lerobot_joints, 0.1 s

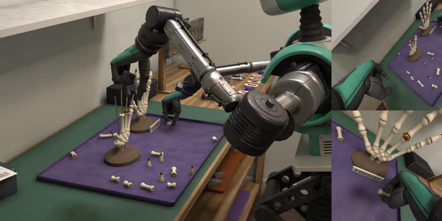R joints 58 64 -61 105 39 -63 61, 565 -311 20, 0 0 -100, 97 -26 0, 0, tips 15 34 124, 16 55 125, 6 44 71, -10 40 63, -21 39 57. L joints 71 82 -30 120 91 -82 18, 460 300 304, 0 -1 -100, -94 33 0, 10, tips 15 -29 125, 15 -65 126, 6 -43 74, -10 -41 66, -22 -39 60. Torso joints 194. Base. Camera -6 1385 644, 31 -90 -31, -94 -34 3
{"right_j1.pos": 57.9, "right_j2.pos": 64.3, "right_j3.pos": -60.7, "right_j4.pos": 105.0, "right_j5.pos": 38.8, "right_j6.pos": -63.3, "right_j7.pos": 61.0, "right_grip.pos": 0, "right_thumb_x.pos": 14.9, "right_thumb_y.pos": 34.3, "right_thumb_z.pos": 124.3, "right_index_x.pos": 16.1, "right_index_y.pos": 55.3, "right_index_z.pos": 125.4, "right_middle_x.pos": 6.4, "right_middle_y.pos": 44.0, "right_middle_z.pos": 71.2, "right_ring_x.pos": -9.8, "right_ring_y.pos": 39.6, "right_ring_z.pos": 62.8, "right_little_x.pos": -20.9, "right_little_y.pos": 39.2, "right_little_z.pos": 56.7, "left_j1.pos": 70.7, "left_j2.pos": 82.0, "left_j3.pos": -30.4, "left_j4.pos": 120.1, "left_j5.pos": 90.7, "left_j6.pos": -82.2, "left_j7.pos": 17.6, "left_grip.pos": 11, "left_thumb_x.pos": 15.1, "left_thumb_y.pos": -29.0, "left_thumb_z.pos": 124.6, "left_index_x.pos": 15.3, "left_index_y.pos": -64.7, "left_index_z.pos": 125.9, "left_middle_x.pos": 6.4, "left_middle_y.pos": -43.4, "left_middle_z.pos": 74.3, "left_ring_x.pos": -10.3, "left_ring_y.pos": -40.5, "left_ring_z.pos": 65.8, "left_little_x.pos": -21.5, "left_little_y.pos": -38.8, "left_little_z.pos": 59.7, "t1.pos": 193.7, "forward.pos": 0.0, "left.pos": 0.0, "turn_left.pos": 0.0}

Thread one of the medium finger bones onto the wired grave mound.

{"right_j1.pos": 57.8, "right_j2.pos": 64.2, "right_j3.pos": -60.8, "right_j4.pos": 104.9, "right_j5.pos": 38.8, "right_j6.pos": -63.3, "right_j7.pos": 61.0, "right_grip.pos": 0, "right_thumb_x.pos": 15.7, "right_thumb_y.pos": 43.6, "right_thumb_z.pos": 121.7, "right_index_x.pos": 17.2, "right_index_y.pos": 47.2, "right_index_z.pos": 122.5, "right_middle_x.pos": 6.4, "right_middle_y.pos": 44.1, "right_middle_z.pos": 67.6, "right_ring_x.pos": -9.8, "right_ring_y.pos": 39.5, "right_ring_z.pos": 59.4, "right_little_x.pos": -20.7, "right_little_y.pos": 39.2, "right_little_z.pos": 54.4, "left_j1.pos": 70.8, "left_j2.pos": 81.9, "left_j3.pos": -30.4, "left_j4.pos": 120.0, "left_j5.pos": 90.6, "left_j6.pos": -82.3, "left_j7.pos": 17.6, "left_grip.pos": 11, "left_thumb_x.pos": 15.5, "left_thumb_y.pos": -29.1, "left_thumb_z.pos": 124.5, "left_index_x.pos": 15.1, "left_index_y.pos": -64.5, "left_index_z.pos": 125.9, "left_middle_x.pos": 6.1, "left_middle_y.pos": -43.1, "left_middle_z.pos": 73.6, "left_ring_x.pos": -10.4, "left_ring_y.pos": -39.9, "left_ring_z.pos": 65.6, "left_little_x.pos": -20.7, "left_little_y.pos": -38.8, "left_little_z.pos": 59.8, "t1.pos": 193.6, "forward.pos": 0.1, "left.pos": -0.1, "turn_left.pos": 0.0}
